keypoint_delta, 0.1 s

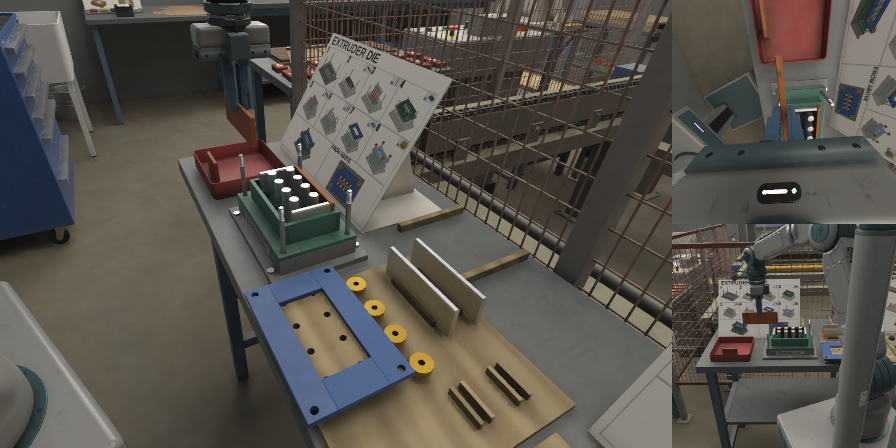R -159 225 672, 0 100 -1, 88 1 48, 8. Base. Camera 427, 2 57 82, 100 -3 0

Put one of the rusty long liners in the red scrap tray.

R468508554506500505493500498 B500500500
